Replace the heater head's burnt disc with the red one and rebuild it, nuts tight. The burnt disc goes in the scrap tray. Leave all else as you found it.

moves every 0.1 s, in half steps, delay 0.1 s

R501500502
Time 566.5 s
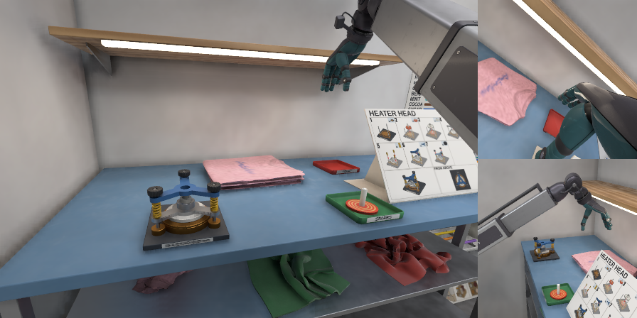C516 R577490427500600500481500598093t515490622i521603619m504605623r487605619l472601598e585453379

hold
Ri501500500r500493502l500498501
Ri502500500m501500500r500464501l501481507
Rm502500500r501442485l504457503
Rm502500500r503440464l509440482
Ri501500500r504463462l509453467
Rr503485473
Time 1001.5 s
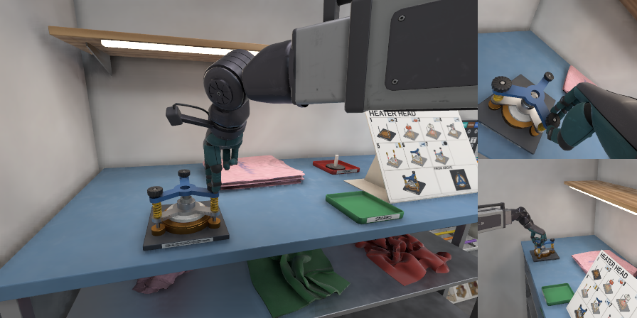C516 R491544355500600500479500598020t515528622i524563623m506562622r491530575l483531567e522491316

R501500502499576498500t503521493i498488497r500499496l501499496
R501500502499580498500t507523491i497488496m500490495r500499496l500499496
R501500502499580498500t510526490i497487497m500488495r500499496l500499496
R501498502497580499500t514527489i497487496m500485493r500499496
R503498501498580501500t516526489r500499496l501501498
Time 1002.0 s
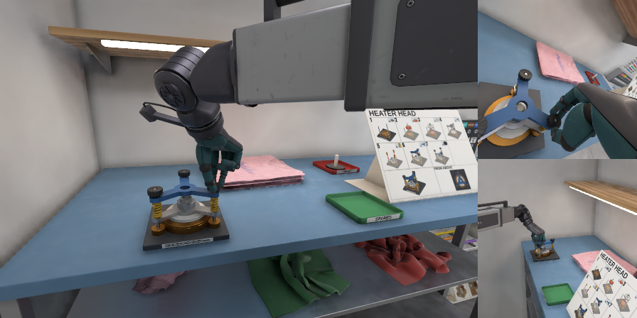C516 R491544355500600500544500590017t506529621i524561622m506563622r492529570l483530560e504491317

R503498501500574500500t518526489r500500496
R501498502499548498500
Rt521527489m497484493r500500497
hold
Rt524528488i497488496r500500497
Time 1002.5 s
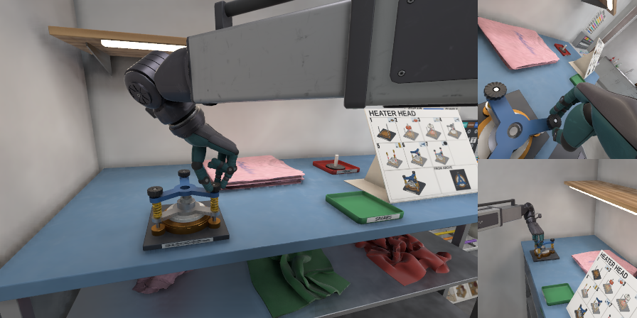C516 R491544356500600501581500558017t504530620i524560622m507564623r492528566l484531557e493492324

Rt517521492i497490497m500488495r500500498l501500500
R501498502498500501500t506507499i499496499m501497499r500500499l500500501
R501498504498498501500t499499500i500499500m501502500r500500501l500500501
Ri499500500m501502500
Rt500499500m501502500
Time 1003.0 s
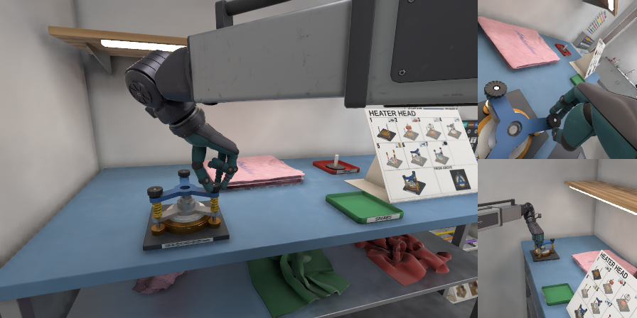C516 R491544355500600500581500559018t504530621i525561623m505563623r492528566l484531557e493491324

R501500502t501499500i499500500
R501498502500500500500t501497500i500503500m500503500r500500499
R501486502500494500500t505492500i500510500m500507500r500500503l500500503
R501470502500486500500t509490501i500514499m500510500l500499506
R498460501500470500500t508491501i499513500m500511500r499503506l499501506
R491458499500456500500t506494501r499502506l499500505
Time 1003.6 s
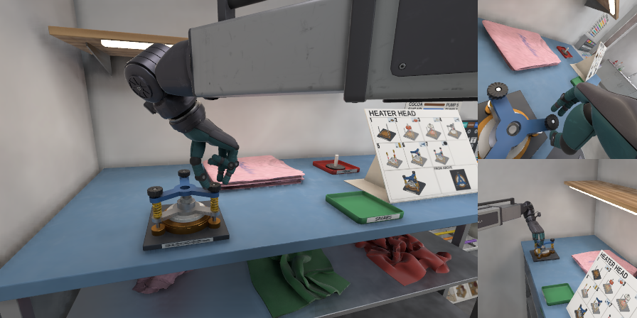C516 R491540355500600500578500563035t508522621i525571623m506572623r492528569l483531560e494489323

R483472496500444500500m501503500r499502505l499502508
R474488495501434502500t502499500r500501505
R469498493501422502500r500501503l500501502
R467500491501414502500t501500500l500501502
R465500492501410502500
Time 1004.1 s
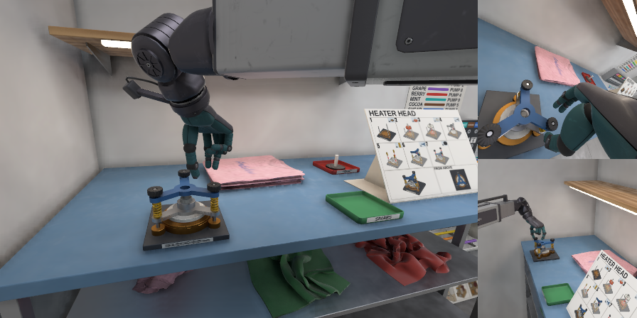C516 R485534354500600500532500595048t514516622i524579623m507579623r491531578l482532569e502484315

R465500492501410502500l500500502
R465500492499410503500
R462500491499410503500
R463500493499410503500
R465500492499410503500
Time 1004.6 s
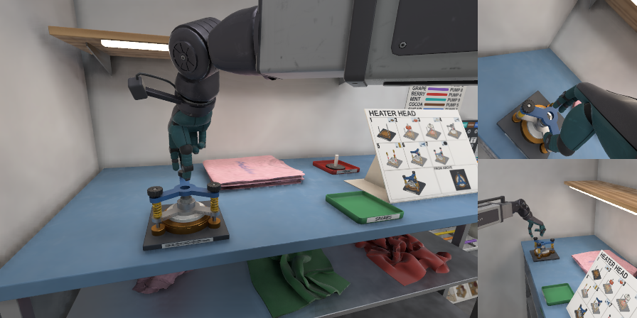C516 R475534351501600500451501587048t515516622i524579623m507579623r491531578l482532570e513483316

R466500494499410503500
R466500494499412503500
R468500495497422503500
R474502495497436503500
R481516496497456503500
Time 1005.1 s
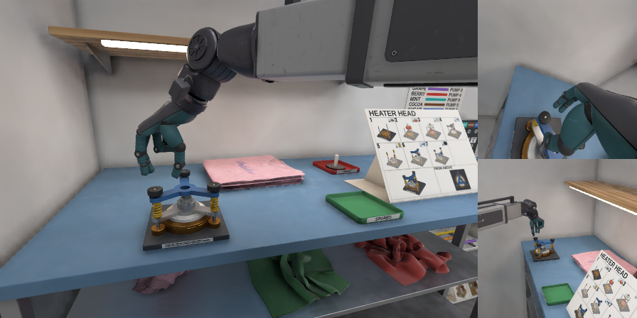C516 R465534348501600501403501525048t515516622i524579623m507579623r491531578l482532570e513483330

R492526501499476503500
R499520503498490501500
R501508502
hold
hold
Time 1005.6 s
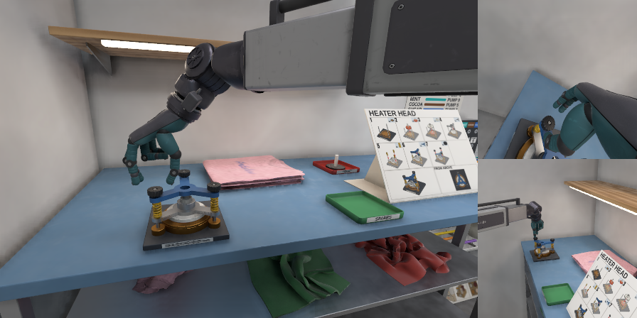C516 R462538347500600500400500503048t515516622i524579623m507579623r491531578l482532570e510487335

hold
R501506502t500503500i500497500m500496500
R503512501t500504500i500495500m500495500
R503516503t500504500i500495500m500495500
R503518503i500495500m500495500
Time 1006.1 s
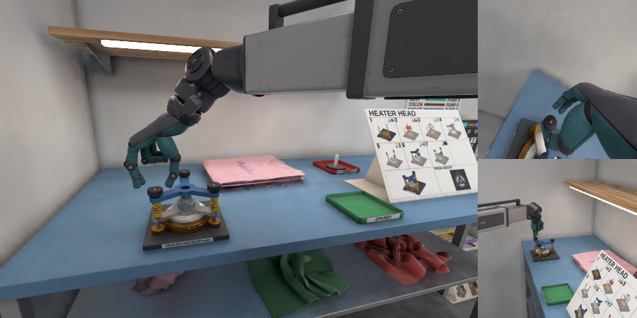C516 R462540347500600500400500503042t515519622i524576623m507575623r491531578l482532570e510488335

R501514502t500502500i500495500m500495500
R501510502t500503500i500495500m500495500
R501506502t500504500i500495500m500495500
R503504501t500504500i500495500m500495500
Rt500504500i500495500m500495500
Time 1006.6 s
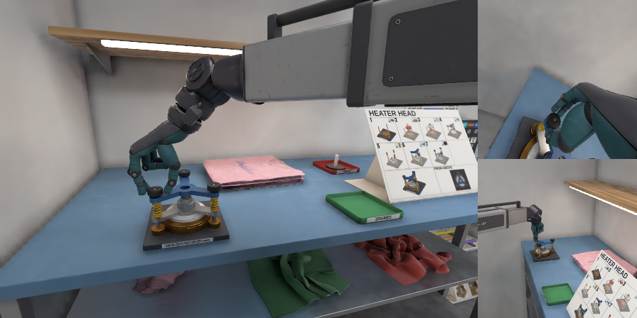C516 R462543347500600500400500503029t515523622i524568623m507567623r491531578l482532570e510491336

Rt500505500i500494500m500497500
Rt500505500i500494499m499500500
Rt500505500i500499500m500500499
Rt500506498i499496499m500495498
R501500504t502516495i498491498m500489496r500499496l501500498
Rt503525490i497484496m499484494l502499496
Rt503527489i497484496m499484494r500499496
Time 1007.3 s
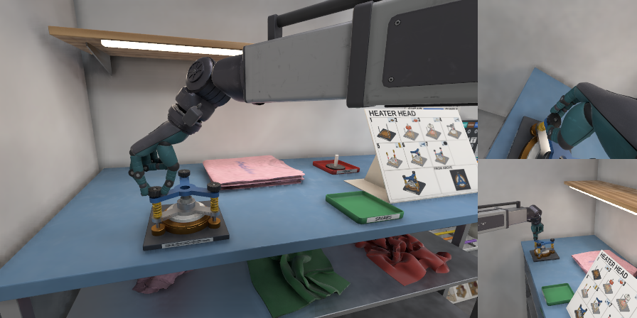C516 R462544347500600500400500503021t515528622i524563623m507565623r491531578l482532569e510491336

R503498503500504500500m499484494r500499496l502499496
R503498503500532500500t503528488r500499496l501499496
R503500503500562500500r500499496l501499496
R503500503500576500500i498486496r500499496l501499496
R504500505500578500500t508527488m498482492r500499496
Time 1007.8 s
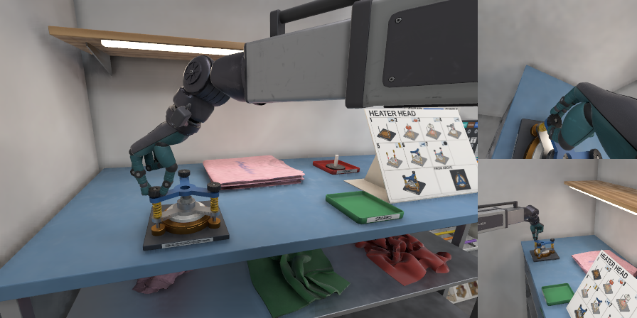C516 R462544347500600499403500525019t512529622i523561623m507565624r492530572l483530562e511491330

R504500505500580500500r500499496l500500498
R504500505502580499500t512527488i497488496r500499496
R504498505502580499500
R504498505501580497500t515526489m499480491r500500496l500501499
R504498505499580498500
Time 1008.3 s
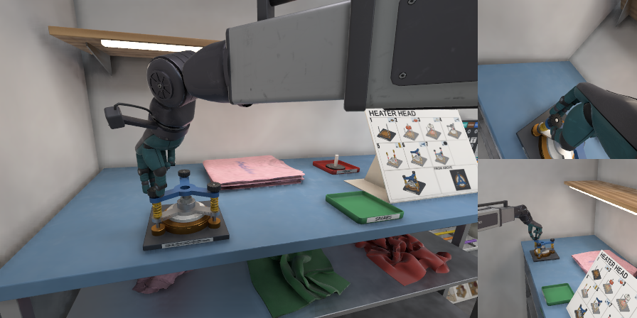C516 R462544347499600499444500583017t508531621i525560622m506566624r492528567l483530559e503491315

R506498504499582498500
R506498504499582498500t517527488i497487496r500500497l501501500
R508498503501576497500t519527488
R508498503501550497500
Rt522527488i495488496m497478490r500501498
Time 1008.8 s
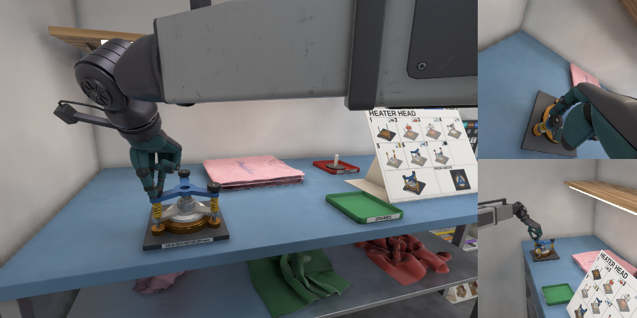C516 R461544347499600500511500599016t506531620i526558622m508567624r492528564l483531557e486491310

R507498502
Rt521528487i495484495m499482491
Rt515522491i496487496m501489495
R499498503498500501500t504507498i499494499m501499500r500500499l500499500
R499498503498498501500t498500500i500499500m500503501r500499500l500499500
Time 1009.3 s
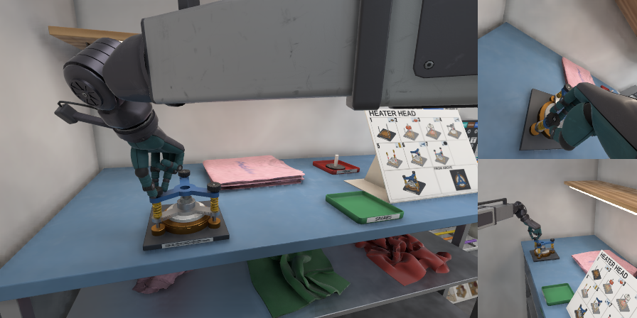C516 R463544347500600500519500598017t510530621i525563623m504561622r492529564l483531556e485491310

Rt499499500i500499500r500499500l501500500
Rt500499500i499500500m500502500r499500500l500501500
Rt501499500m500502500r500501500
R501498502t501497500i500502500m500504500
R501486502500502500500t503493500i500508500m501507500r500500503l500499504
